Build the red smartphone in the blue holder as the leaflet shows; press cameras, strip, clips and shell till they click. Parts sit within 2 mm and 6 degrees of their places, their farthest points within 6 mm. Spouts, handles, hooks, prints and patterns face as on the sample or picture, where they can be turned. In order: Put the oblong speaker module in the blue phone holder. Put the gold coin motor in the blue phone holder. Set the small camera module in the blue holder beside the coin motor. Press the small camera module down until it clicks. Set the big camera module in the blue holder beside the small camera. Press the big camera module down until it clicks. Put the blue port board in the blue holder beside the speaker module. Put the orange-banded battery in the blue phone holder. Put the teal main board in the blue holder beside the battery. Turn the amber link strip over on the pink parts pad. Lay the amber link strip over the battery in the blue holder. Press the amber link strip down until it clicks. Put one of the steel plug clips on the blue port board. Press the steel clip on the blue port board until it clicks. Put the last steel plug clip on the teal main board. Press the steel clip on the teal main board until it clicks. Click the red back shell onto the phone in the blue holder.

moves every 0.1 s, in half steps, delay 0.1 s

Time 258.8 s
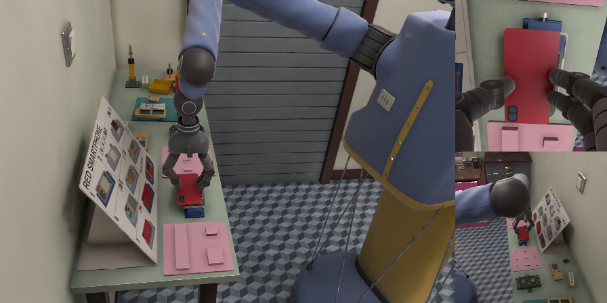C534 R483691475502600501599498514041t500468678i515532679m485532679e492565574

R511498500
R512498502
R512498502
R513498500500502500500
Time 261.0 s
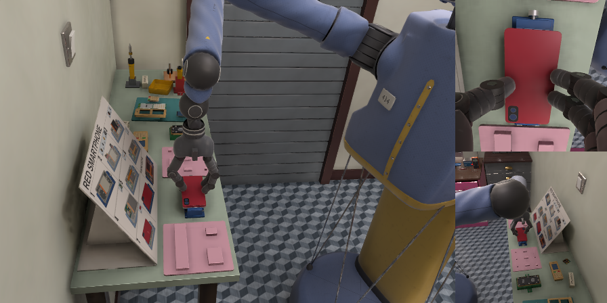C534 R487694475502600500599498513042t500469677i515533679m485533679e492566574

R503498499
hold
hold
hold
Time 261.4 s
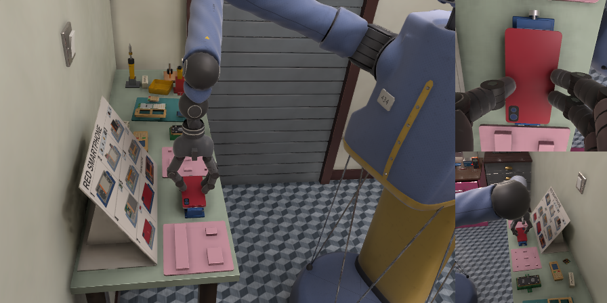C534 R486694475502600500599498513042t500469677i515533679m485533679e492566575

hold
Rt500507499i500494499
Rt500503499i500497499m500497499
Rt500499500i500501500m500501500
R504498499i500502500m500502500
R503496499
R503490499t500499500
R503480499
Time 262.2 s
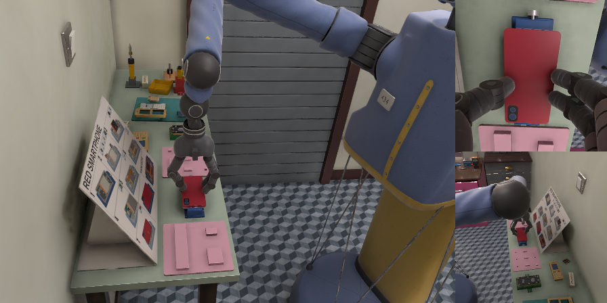C534 R487694475502600500599498514043t500468678i515534679m485534679e492566575

R502466501t500494500i500504500m500504500
R504452501t500489500i500509500m500509500
R510438502t500487499i500510499m500510499
R517428500t500490499i500509499m500509499e517458506
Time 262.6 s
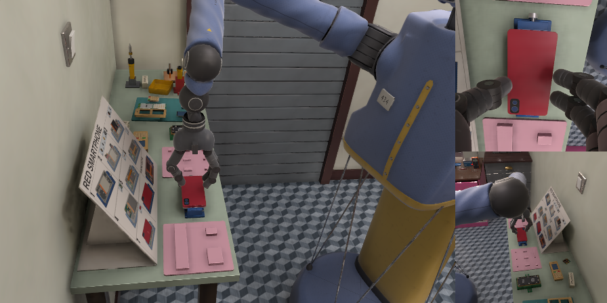C534 R487687476502600500599498513053t500463678i515538679m485537679e493563577

R532426501t500493499i500506499m500506499
R545432504503500499500e521452508
R550450508i500502500m500502500e526444503
R549464507t500499500e525450503
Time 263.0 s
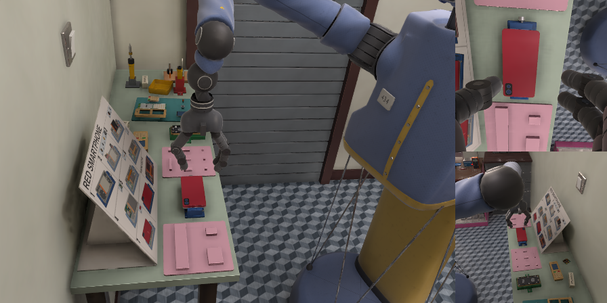C534 R493673476502600500599498513072t500452677i515547678m485546678e497553579

R541476504t500499500i500501500m500501500
R531484503
R516492502
hold
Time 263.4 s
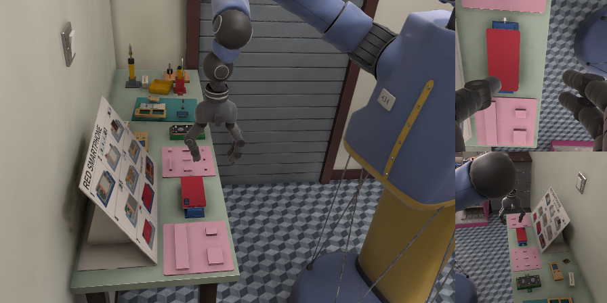C534 R501667477502600501599498514074t500451677i515548678m485547678e501546579

R504496499
hold
hold
hold
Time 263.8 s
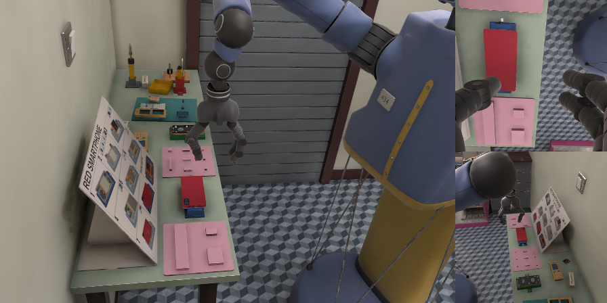C534 R502667478502600501599498513075t500451677i515548678m485548678e501545580

hold
hold
hold
hold
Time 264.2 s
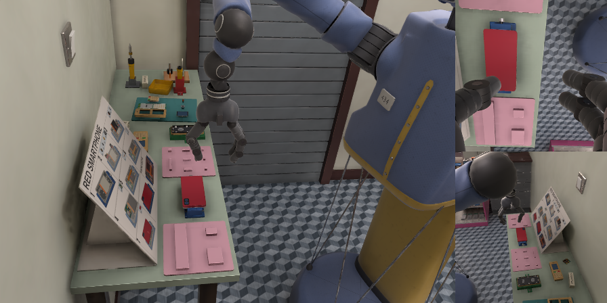C534 R502667478502600501599498514075t500451677i515548678m485548678e501545580

hold
hold
hold
hold
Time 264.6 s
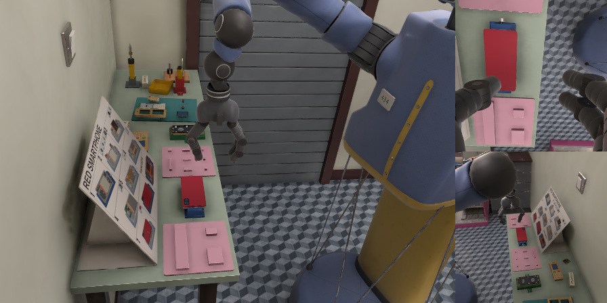C534 R502667478502600501599498514075t500451677i515548678m485548678e501545580

done
